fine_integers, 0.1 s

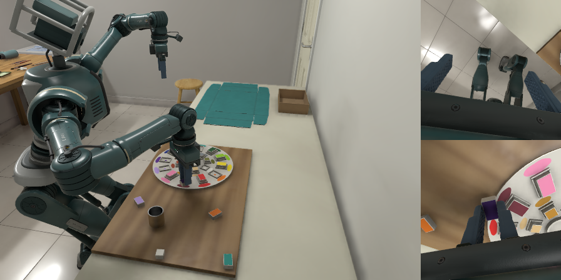R 395 -386 65, 0 0 -100, -30 96 0, 20. L 391 144 251, 0 0 -100, 0 -100 0, 110. Base. Camera 290 -1117 607, 21 85 -48, 97 -24 1
39545,-38631,6463,-4699,31058,-41,2027,39106,14431,25133,-31414,-18,-13,11000,0,0,0

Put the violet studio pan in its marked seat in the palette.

38352,-33620,6476,-1827,31358,-39,1627,39103,14436,25128,-31417,-19,-18,11000,-26,-8,-3
